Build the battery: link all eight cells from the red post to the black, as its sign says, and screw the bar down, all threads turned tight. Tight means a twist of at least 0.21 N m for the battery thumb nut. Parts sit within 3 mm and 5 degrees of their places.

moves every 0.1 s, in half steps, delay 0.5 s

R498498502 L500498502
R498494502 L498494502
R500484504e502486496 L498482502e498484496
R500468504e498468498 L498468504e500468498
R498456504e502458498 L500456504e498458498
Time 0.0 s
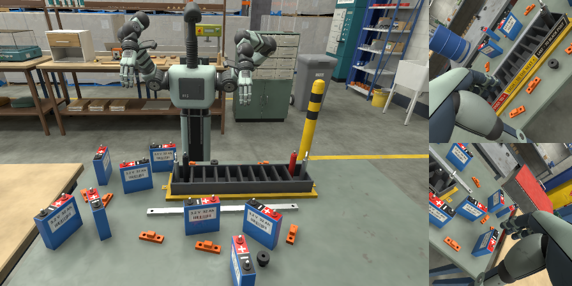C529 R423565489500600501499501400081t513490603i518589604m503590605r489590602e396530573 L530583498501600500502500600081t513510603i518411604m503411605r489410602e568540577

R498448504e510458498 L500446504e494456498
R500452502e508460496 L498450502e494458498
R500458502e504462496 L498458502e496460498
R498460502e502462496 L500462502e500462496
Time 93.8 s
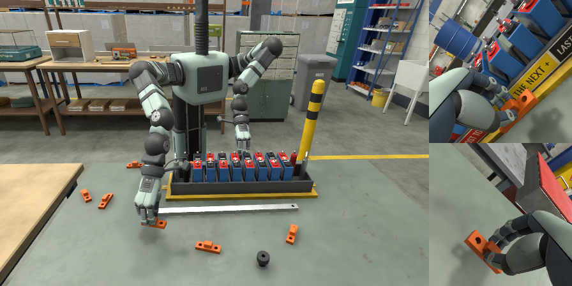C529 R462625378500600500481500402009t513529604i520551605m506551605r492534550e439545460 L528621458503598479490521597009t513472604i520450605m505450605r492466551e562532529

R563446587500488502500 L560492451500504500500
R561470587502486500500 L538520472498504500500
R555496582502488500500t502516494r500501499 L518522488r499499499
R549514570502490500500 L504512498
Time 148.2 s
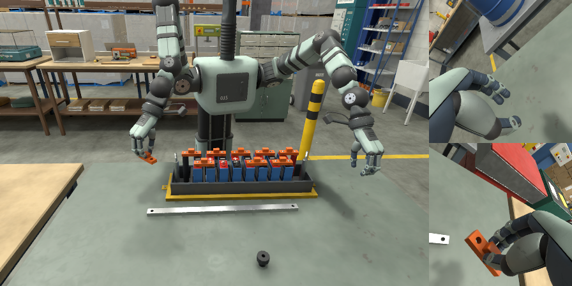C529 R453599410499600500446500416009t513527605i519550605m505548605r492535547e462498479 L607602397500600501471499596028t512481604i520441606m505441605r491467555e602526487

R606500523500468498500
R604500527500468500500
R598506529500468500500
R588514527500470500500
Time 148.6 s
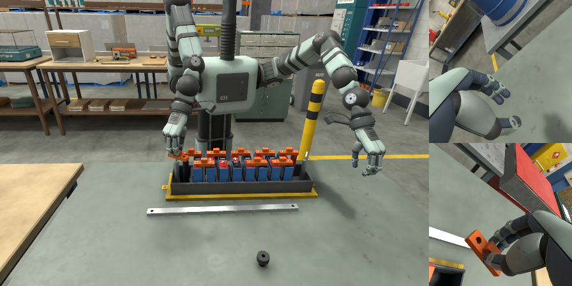C529 R477599413500600500463500407009t513527605i519550605m505548605r492536547e471497481 L607601397500600500471500596028t512481604i520441606m505441605r491467555e602526487

R564522519500478498500e522514478
R540526512500486498500e514514470
R516520506500492500500
R502510504
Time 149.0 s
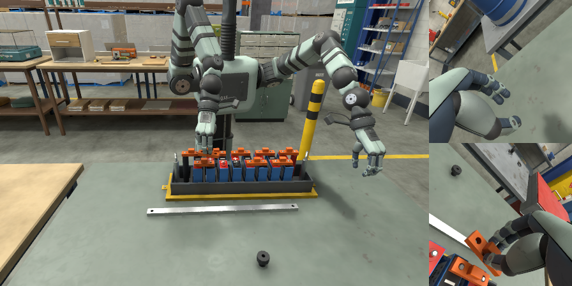C529 R501599418500600500486500401009t513527605i519550605m505548605r491536547e481497484 L608602397500600500471500596028t512481604i520441606m505441605r491467555e602526487

hold
hold
hold
hold
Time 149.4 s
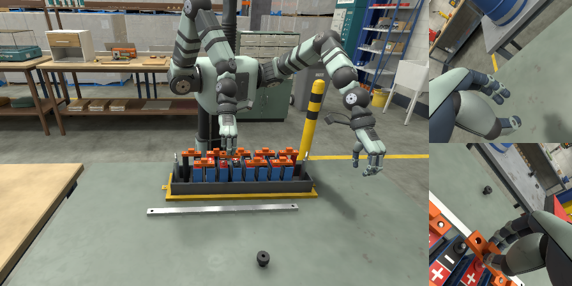C529 R516604423500600500504500400009t513527605i519550605m505548605r491536547e487500482 L608602397500600500471500596028t512481604i520441606m505441605r491467555e602526487

hold
hold
R496498500 L496498502
hold
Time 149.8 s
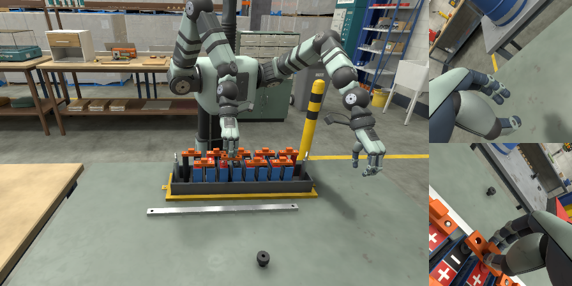C529 R516605423500600500505500400009t513527605i519550605m505548605r491536547e488500481 L608601397500600500471500596028t512481604i520441606m505441605r491467555e602526487

R496500502 L496498502
Rt498517494m500489494
hold
hold
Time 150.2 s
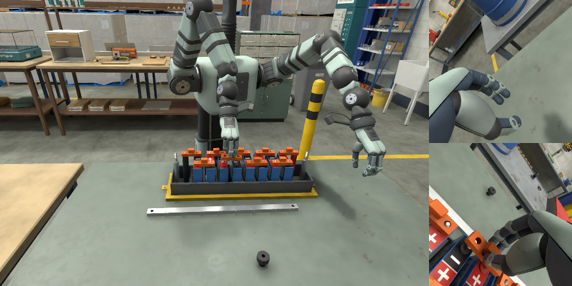C529 R516605423500600500505500400009t513527605i519550605m505548605r491536547e488500481 L608602397500600500471500596028t512481604i520441606m505441605r491467555e602526487

R498506502498492500500 L498498502
R498514504496486502500
R498516502t501517494i500495498
R498512502
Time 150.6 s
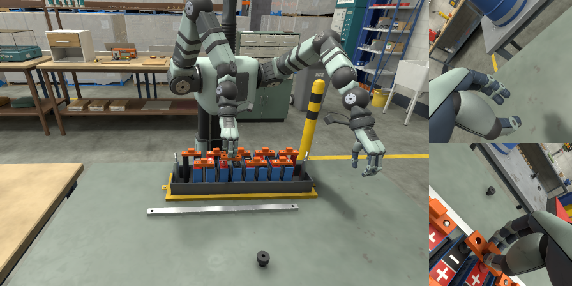C529 R516605423500600500505500400009t512527605i519549605m505548605r491536547e487500481 L607602397500600500471500596028t512481604i520441606m505441605r491467555e601526487

R498512502
R498518502
R498522504
R498524504t503519494i498495498m498491497 L498500498
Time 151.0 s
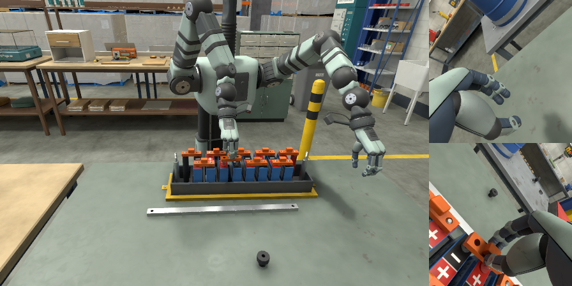C529 R516607423499600499510499401009t511527605i519548605m507549605r491536547e487501479 L607601397500600500471500596028t512481604i520441606m505441605r491467555e601526487

R498524504
hold
hold
R496512504
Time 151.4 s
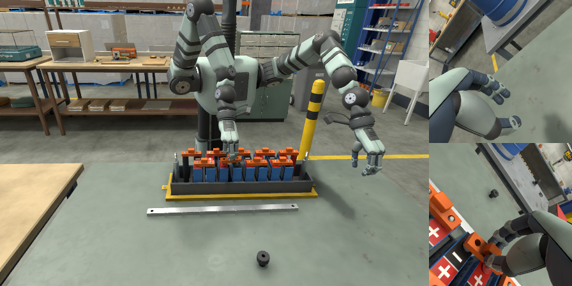C529 R516608423499600497511497401009t511526605i520548604m507548604r491536547e489502478 L607601397500600499471500596028t512481604i520441606m505441605r491467555e601526487

R496500504
R498490504
R498480504
R498482506
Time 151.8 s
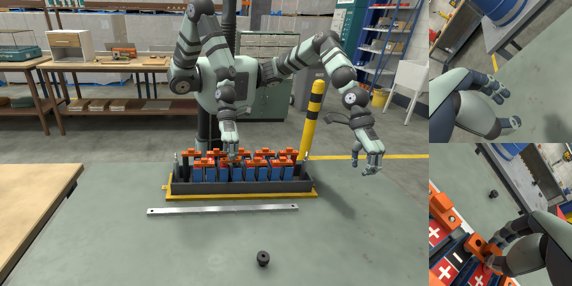C529 R516608423499600497511497401009t510526604i519548604m506548604r491536547e489502478 L607601397500600499471500596028t512481604i520441606m505441605r491467555e601526486

hold
hold
hold
hold
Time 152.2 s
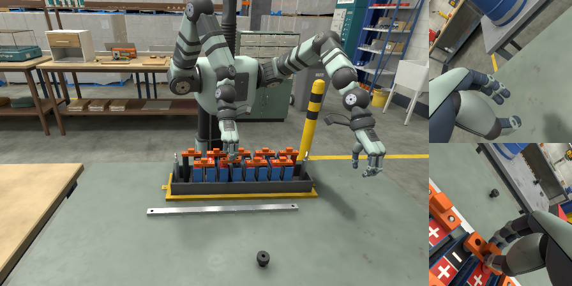C529 R516607422499600499511499401009t512527605i519549605m506549606r491536547e487500480 L607602396500600500471500596028t512481604i520441606m505441605r491467555e601526487

R498498500t501517494i499493498m499489495
R498498502498502502500
R498500502496506506500e514506494
R498502502496510508500
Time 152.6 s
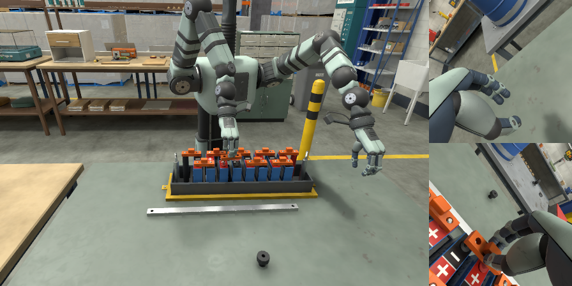C529 R516605423499600499511499401009t512527605i519549605m506549606r491536547e487500480 L607601397500600500471500596028t512481604i520441606m505441605r491467555e601526487

R500504500496510508500e520512492
R500506500496508506500
R498508502e504510482
R498510502e494508474
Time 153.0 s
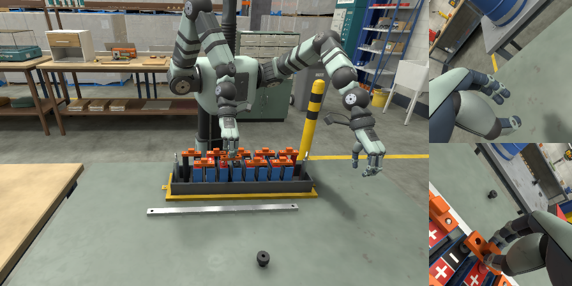C529 R516605423498600498511498401009t512527605i519549605m506549606r491536547e487500481 L607602397500600500471500596028t512481604i520441606m505441605r491467555e601526487

R496512502e496510474
R496510502e500510480
R498512502
R500514502
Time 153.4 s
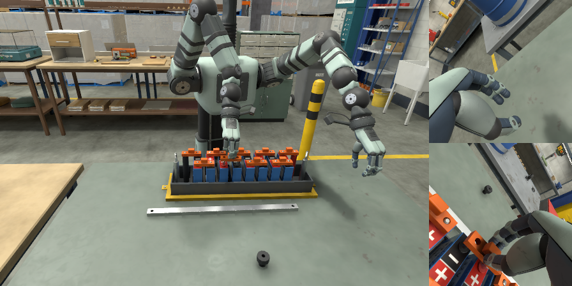C529 R516606423492600496504496400009t512527605i519549605m507549606r491536547e491502480 L607602397500600500471500596028t512481604i520441606m505441605r491467555e601526487

R498512502t500517494
R498506500
hold
hold
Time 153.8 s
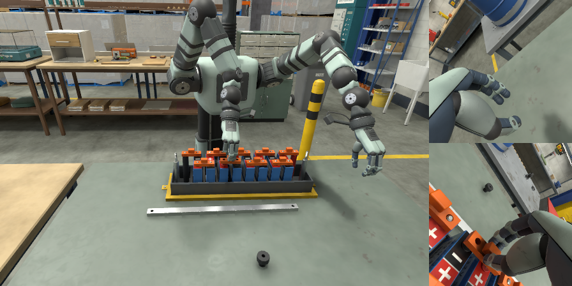C529 R516609423492600495504496400009t512527605i519549605m507548606r491536547e490503476 L607601397500600500471500596028t512481604i520441606m505441605r491467555e601526487

hold
Rt500514496i500496498m498492496
R498502502t500505499i500499500m499497499
Rt500499500i500501500m500501500
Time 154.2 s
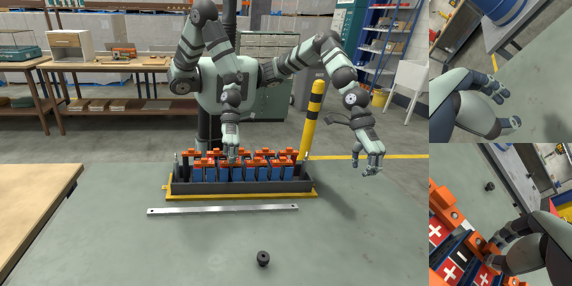C529 R516611423492600495504496400009t512527605i519548605m507548606r491536547e492505474 L607601397500600500471500596028t512481604i520441606m505441605r491467555e601526487

hold
Ri500501500m501501500
R498498502t500499500i500501500m501501500
R498482502t500497500i500503500m501503500
R498464502500498500500t501494499i500507500m500509499r500499502
R496444502500494500500t501494499i500508500m499510499r501498505
R496434500500486500500t501497500m499507500r501498506
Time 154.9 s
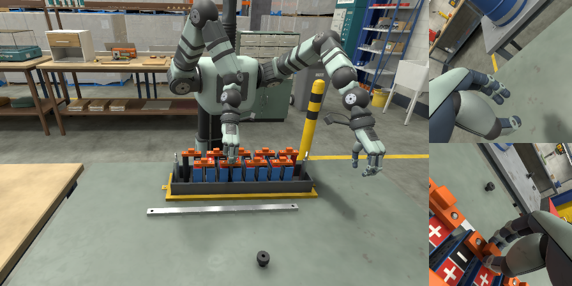C529 R516611423492600495504496400012t511524605i519549605m506549606r491536547e492505474 L607602397500600500471500596028t512481604i520441606m505441605r491467555e601526487

R496454496502468500500i500504500m499503500r500499505
R496480490502452498500r500499504
R494496484502440498500t500501500m499500500
R494500482502434500500
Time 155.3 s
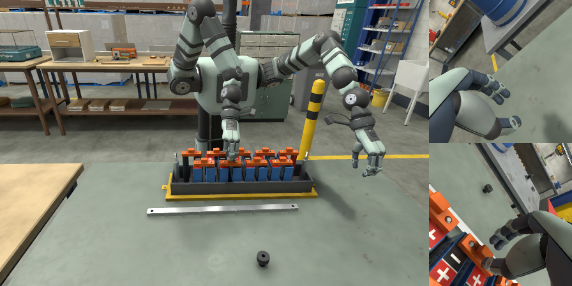C529 R516606422492600495505496400021t512521605i519554605m507555605r491536548e489503476 L607602397500600500471500596028t512481604i520441606m505441605r491467555e601526487

R494500484502432500500
R494500486502432500500
R496504486502430500500
R498512486502430500500
